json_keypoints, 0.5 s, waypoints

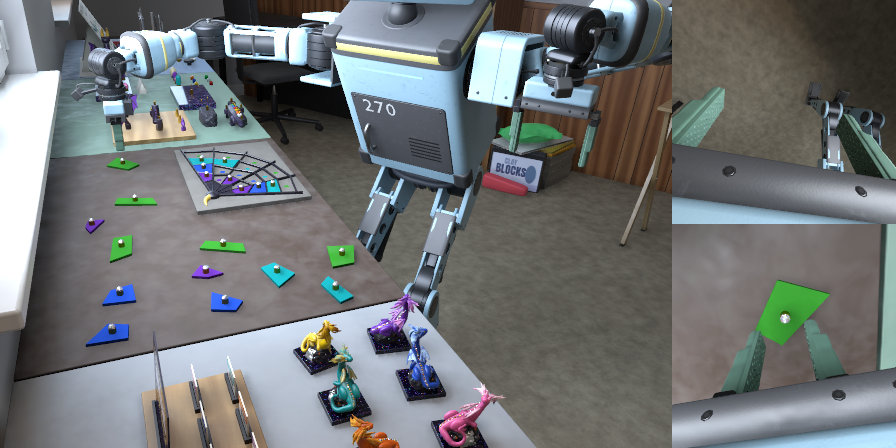R 479 -630 865, 0 0 -100, -60 -80 0, 40. L 368 428 1050, 0 0 -100, 0 -100 0, 110. Base. Camera 1369 626 1388, -75 -48 -46, -55 84 3
{"right": {"points": [478.5, -630.0, 985.0, 496.7, -605.7, 865.1, 461.1, -653.5, 864.9]}, "left": {"points": [368.3, 428.4, 1169.9, 368.3, 363.5, 1049.9, 368.3, 493.5, 1049.9]}, "base": [0.0, 0.0, 0.000]}

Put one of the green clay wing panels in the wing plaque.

{"right": {"points": [474.8, -629.0, 948.2, 493.1, -605.2, 828.3, 457.6, -653.0, 828.2]}, "left": {"points": [368.2, 428.6, 1169.9, 368.2, 363.6, 1049.9, 368.2, 493.6, 1049.9]}}
